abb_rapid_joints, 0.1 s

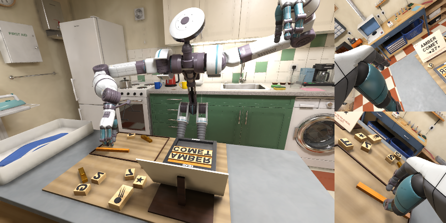R joints 107 70 -98 118 49 -47 52, 687 -303 890, 4 2 -100, 98 21 4, 23, tips 22 36 153, 30 79 155, 6 80 154. L joints 42 105 18 118 101 -80 32, 534 450 1347, 0 0 -100, -100 0 0, 119, tips 21 14 152, 30 -130 154, 6 -130 154. Torso joints 449. Base. Camera 1287 230 1288, -90 -31 -32, -31 95 -5
T_ROB_R: MoveAbsJ [107.2,70.2,-98.4,117.5,48.7,-47.3,52.2], vmax, fine, tool0;
T_ROB_R: g_MoveTo 22.6;
T_ROB_R: Set_thumb [21.5,36.4,152.9];
T_ROB_R: Set_index [30.0,79.3,154.7];
T_ROB_R: Set_middle [5.8,79.6,154.4];
T_ROB_L: MoveAbsJ [41.5,104.9,18.3,117.5,100.6,-80.3,31.7], vmax, fine, tool0;
T_ROB_L: g_MoveTo 119.0;
T_ROB_L: Set_thumb [21.4,13.5,151.9];
T_ROB_L: Set_index [29.9,-129.6,153.6];
T_ROB_L: Set_middle [5.7,-130.1,154.5];
Set_torso [449.3];
Set_base [0.0,0.0,0.0];

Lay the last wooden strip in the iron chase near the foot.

T_ROB_R: MoveAbsJ [106.2,69.8,-97.9,118.1,45.1,-49.4,56.8], vmax, fine, tool0;
T_ROB_R: g_MoveTo 22.7;
T_ROB_R: Set_index [30.0,78.9,154.3];
T_ROB_R: Set_middle [5.8,79.4,154.3];
